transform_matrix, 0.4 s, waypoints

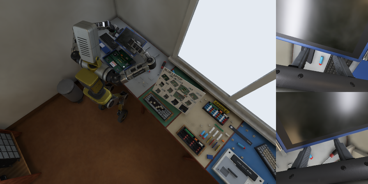R 501 -152 200, 45 -13 -88, 86 -19 47, 60. L 575 180 199, 46 -9 -88, -86 19 -47, 60. Base. Camera -297 -665 1268, 34 24 -91, 54 -84 -2
right matrix: 0.226 0.863 0.452 0.501 0.974 -0.186 -0.131 -0.152 -0.029 0.470 -0.882 0.200; gripper: 0.060
left matrix: -0.214 -0.860 0.464 0.575 -0.977 0.193 -0.092 0.180 -0.011 -0.473 -0.881 0.199; gripper: 0.060
base: 0.000 0.000 0.000

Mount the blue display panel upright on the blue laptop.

right matrix: 0.243 0.831 0.500 0.491 0.969 -0.191 -0.154 -0.143 -0.033 0.522 -0.852 0.209
left matrix: -0.229 -0.827 0.513 0.570 -0.973 0.198 -0.115 0.187 -0.006 -0.525 -0.851 0.206
